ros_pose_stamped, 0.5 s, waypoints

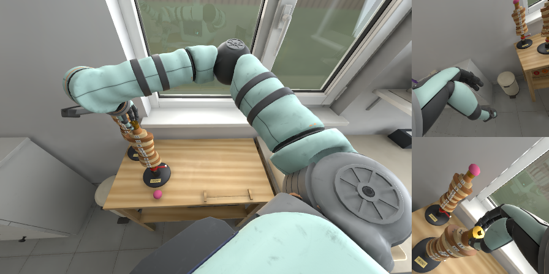R 500 -25 364, 0 0 -100, 90 -43 0, 22, tips 12 23 104, 18 56 105, 4 58 105. L 220 501 406, 0 -21 -98, -100 -1 0, 51, tips 12 -7 104, 18 -71 105, 3 -71 105. Base. Head -33 45. Camera 90 -40 682, 55 -38 -74, -54 -84 3
right_pose: {position: {x: 0.4998, y: -0.0247, z: 0.3636}, orientation: {x: -0.846, y: -0.534, z: -0.002, w: 0.001}}
right_gripper: {position: 0.0219}
right_thumb: {thumb_x: 0.0124, thumb_y: 0.0226, thumb_z: 0.1040}
right_index: {index_x: 0.0176, index_y: 0.0565, index_z: 0.1051}
right_middle: {middle_x: 0.0038, middle_y: 0.0578, middle_z: 0.1051}
left_pose: {position: {x: 0.2199, y: 0.5014, z: 0.4058}, orientation: {x: 0.706, y: -0.701, z: 0.074, w: 0.073}}
left_gripper: {position: 0.0512}
left_thumb: {thumb_x: 0.0124, thumb_y: -0.0075, thumb_z: 0.1044}
left_index: {index_x: 0.0177, index_y: -0.0711, index_z: 0.1053}
left_middle: {middle_x: 0.0029, middle_y: -0.0714, middle_z: 0.1053}
base: {forward: 0.0000, left: 0.0000, turn_left: 0.000}
head: {pan: -0.568, tilt: 0.790}

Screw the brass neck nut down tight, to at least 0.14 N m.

right_pose: {position: {x: 0.5002, y: -0.0253, z: 0.3640}, orientation: {x: -0.879, y: -0.476, z: -0.002, w: 0.000}}
right_gripper: {position: 0.0070}
right_thumb: {thumb_x: 0.0144, thumb_y: 0.0297, thumb_z: 0.1030}
right_index: {index_x: 0.0176, index_y: 0.0525, index_z: 0.1041}
right_middle: {middle_x: 0.0036, middle_y: 0.0547, middle_z: 0.1043}
left_pose: {position: {x: 0.2199, y: 0.5006, z: 0.4060}, orientation: {x: 0.706, y: -0.701, z: 0.074, w: 0.073}}
left_gripper: {position: 0.0513}
left_thumb: {thumb_x: 0.0125, thumb_y: -0.0070, thumb_z: 0.1044}
left_index: {index_x: 0.0176, index_y: -0.0712, index_z: 0.1053}
left_middle: {middle_x: 0.0030, middle_y: -0.0716, middle_z: 0.1053}
base: {forward: 0.0000, left: -0.0001, turn_left: 0.001}
